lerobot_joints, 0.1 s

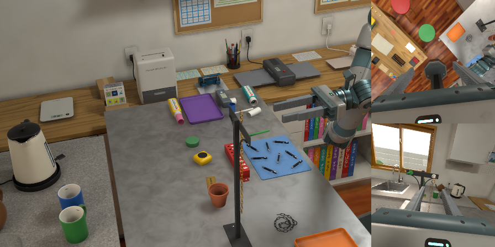R joints 28 13 -6 124 128 87 31, 634 -477 1301, 57 -82 -5, -82 -57 1, 55. L joints 131 6 -106 71 -48 94 -119, 591 -29 1457, 0 0 -100, 0 -100 0, 128. Torso joints 886. Camera 1786 -252 1996, -77 -36 -53, -38 92 -7
{"right_j1.pos": 27.5, "right_j2.pos": 13.1, "right_j3.pos": -6.5, "right_j4.pos": 124.4, "right_j5.pos": 128.4, "right_j6.pos": 86.9, "right_j7.pos": 31.0, "right_grip.pos": 43, "left_j1.pos": 130.8, "left_j2.pos": 5.9, "left_j3.pos": -106.4, "left_j4.pos": 71.5, "left_j5.pos": -48.4, "left_j6.pos": 93.6, "left_j7.pos": -119.0, "left_grip.pos": 100, "t1.pos": 886.3}

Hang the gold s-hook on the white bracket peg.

{"done": true}
